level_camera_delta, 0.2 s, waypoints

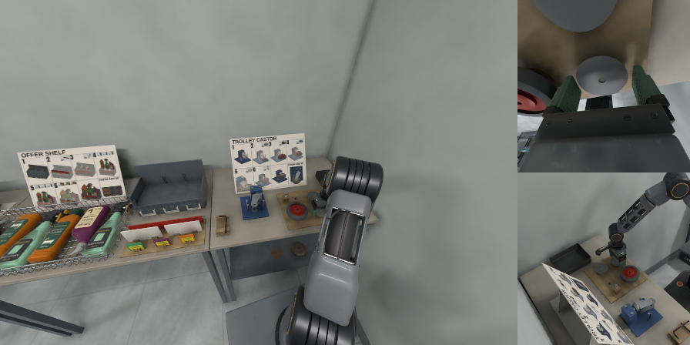R 306 669 527, 0 100 0, 100 0 8, 83. Base. Camera 1527, 0 63 78, 100 0 0

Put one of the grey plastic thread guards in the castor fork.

R500500500500500500497 B500500500
